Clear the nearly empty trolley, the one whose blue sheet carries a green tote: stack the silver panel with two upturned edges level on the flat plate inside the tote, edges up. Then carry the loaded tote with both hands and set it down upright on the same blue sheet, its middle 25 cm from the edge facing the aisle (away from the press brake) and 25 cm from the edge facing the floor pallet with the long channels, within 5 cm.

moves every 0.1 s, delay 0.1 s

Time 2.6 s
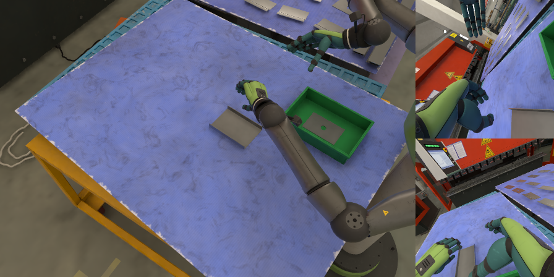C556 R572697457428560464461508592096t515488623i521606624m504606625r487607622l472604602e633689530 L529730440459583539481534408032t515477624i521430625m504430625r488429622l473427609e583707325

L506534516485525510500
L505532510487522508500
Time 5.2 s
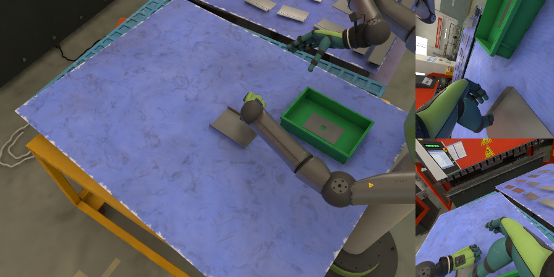C556 R572697457428560464460508592096t515488623i521606624m504606625r487607622l472604602e633689530 L532759448462587532435500424032t515477624i521430625m504430625r488429622l473427609e583713350

L499506500
L500505500
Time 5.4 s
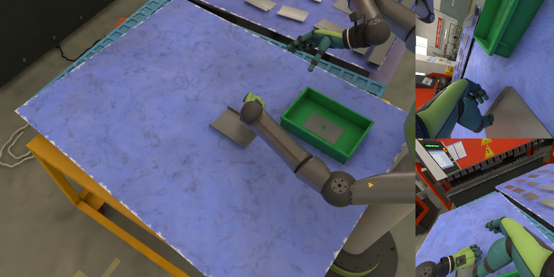C556 R572697457428560464460508592096t515488623i521606624m504606625r487607622l472604602e633689530 L532760448462587532435500424032t515477624i521430625m504430625r488429622l473427609e584714351

L500505500
L500506500
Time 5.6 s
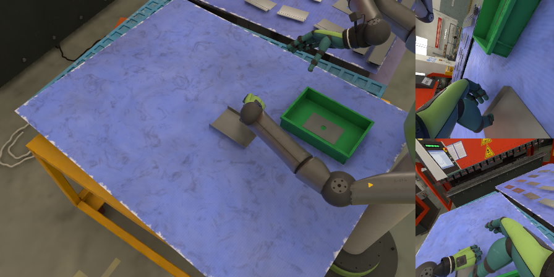C556 R572697457428560464460508592096t515488623i521606624m504606625r487607622l472604602e633689530 L532761448462587532435500424032t515477624i521430625m504430625r488429622l473427609e584714351

L500506500
L500505500
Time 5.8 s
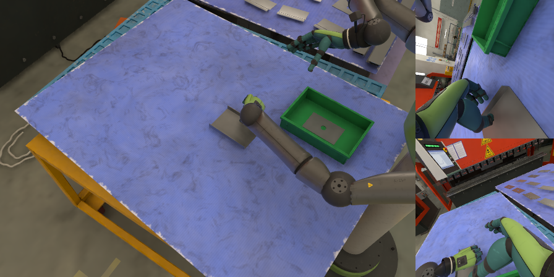C556 R572697457428560464460508592096t515488623i521606624m504606625r487607622l472604602e633689530 L532762448462587532435500424032t515477624i521430625m504430625r488429622l473427609e584715351

L500500500
hold
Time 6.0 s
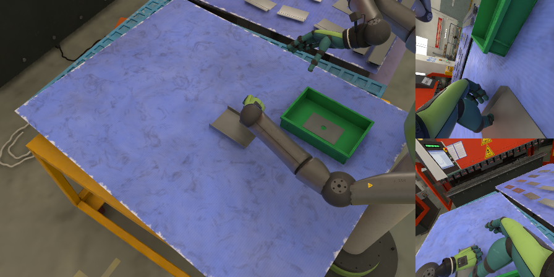C556 R572697457428560464460508592096t515488623i521606624m504606625r487607622l472604602e633689530 L532763448462587532435500424032t515477624i521430625m504430625r488429622l473427609e584715351

Li500499500
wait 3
L501500500t500498500i500501500m500501500r500502500l500502500
L501500499t500495500i500504500m500504500r500505500l500505500
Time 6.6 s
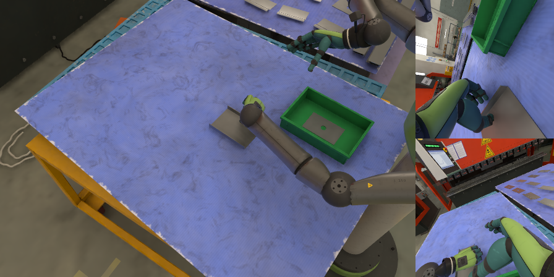C556 R572697457428560464460508592096t515488623i521606624m504606625r487607622l472604602e633689530 L532763448462587532435500424031t515476624i521430625m504430625r488430622l473427609e584715351

Lr500505500
Lt500496500i500504500m500504500r500505500l500505500
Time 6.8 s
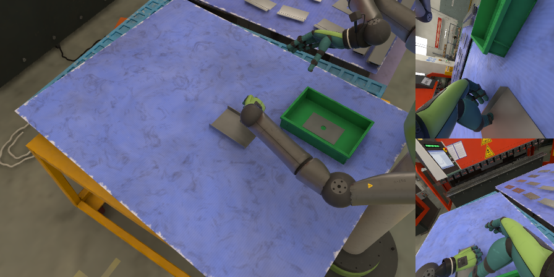C556 R572697457428560464460508592096t515488623i521606624m504606625r487607622l472604602e633689530 L532763448462587532435500424026t515474624i521432625m504432625r488432622l473430609e584715351

Lt500496500i500505500m500504500r500505500l500505500
Lt500496500m500504500r500505500l500505500
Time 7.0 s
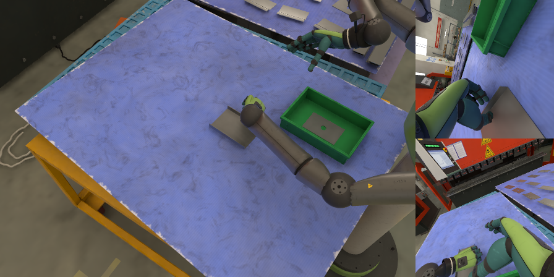C556 R572697457428560464460508592096t515488623i521606624m504606625r487607622l472604602e633689530 L532763448462587532435500424022t515471624i521434625m504434625r488435622l472433609e584715351

Lt500496500i500505500m500504500r500505500l500505500
Lt500496500i500505500m500504500r500505500l500506500
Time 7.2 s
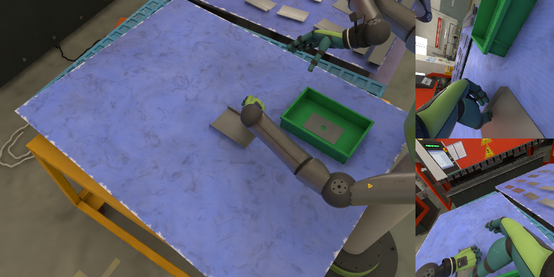C556 R572697457428560464460508592096t515488623i521606624m504606625r487607622l472604602e633689530 L532763448462587532435500424016t515469624i521437625m504437625r488439622l472436609e584715351

Lt500496500i500505500m500504500r500505500l500506500
Lt500496500i500505500m500504500r500505500l500506500
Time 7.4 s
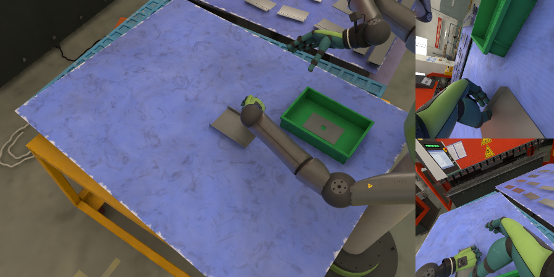C556 R572697457428560464460508592096t515488623i521606624m504606625r487607622l472604602e633689530 L532763448462587532435500424010t515466624i521441625m504440625r488443622l472441609e584715351

Lt500496500i500505500m500504500r500505500l500506500
Lt500496500i500505500m500504500r500505500
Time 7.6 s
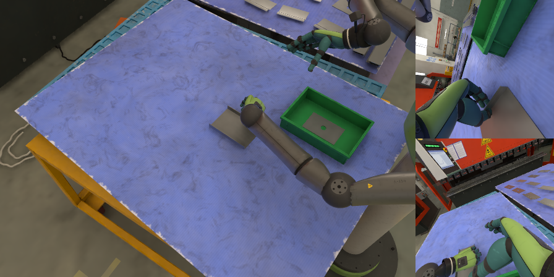C556 R572697457428560464460508592096t515488623i521606624m504606625r487607622l472604602e633689530 L532763448462587532435500424007t515464624i521443626m504442625r488445622l472443610e584715351

Lt499500500i500506500m500505500
Lm500505500
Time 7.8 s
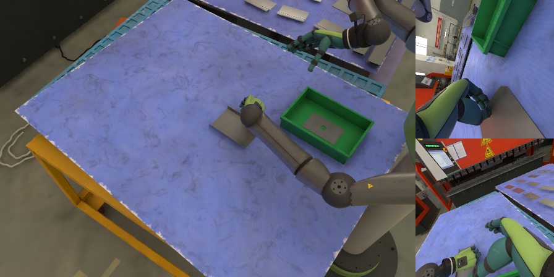C556 R572697457428560464460508592096t515488623i521606624m504606625r487607622l472604602e633689530 L532762448462587532435500424003t515463625i521446626m504444625r487448622l472446610e584715351

Lt500498499i500502499m500499500r500502500l500502500
Lt501488496i500505497m500500499r500503500l500503500
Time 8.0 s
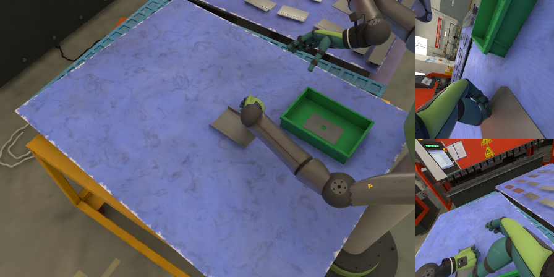C556 R572697457428560464460508592096t515488623i521606624m504606625r487607622l472604602e633689530 L532763448462587532435500424001t515464625i521449626m504447625r487449622l472447610e584715351

Lt502479493i500509496m500502498
Lt502477491i499509495m500504498
